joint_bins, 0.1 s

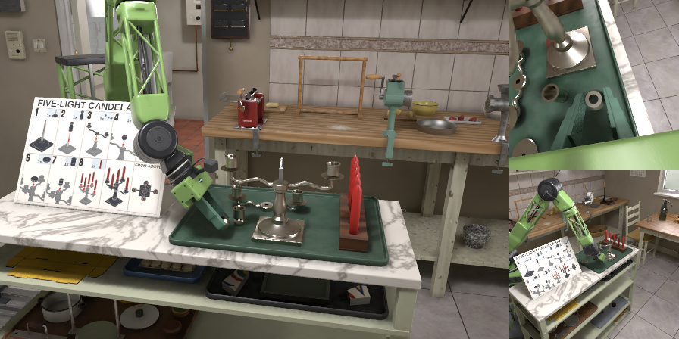R joints 18 36 118 87 33 42, 835 -115 41, 50 41 -76, 64 -76 0, 31. Torso joints 572. Base. Camera 1585 -669 511, -71 61 -34, 65 76 1

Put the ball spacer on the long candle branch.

130 123 125 116 129 142 52 128 128 128 128
